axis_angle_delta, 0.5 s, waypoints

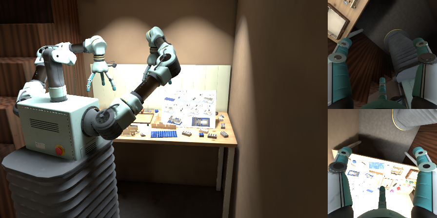R 524 -201 482, 0 0 -100, 0 100 0, 142, tips 0 -82 147, 71 41 147, -71 41 147. L 441 102 438, 0 0 -100, 0 -100 0, 142, tips 0 82 147, 71 -41 147, -71 -41 147. Base. Camera -702 -778 810, 86 37 -34, 39 -92 -1

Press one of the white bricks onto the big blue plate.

right position: 0.1 -0.1 0.0; rotation: 0.96 -0.03 -0.27 0.1
left position: 0.1 -0.1 0.0
base: 9.4 -4.8 3.0
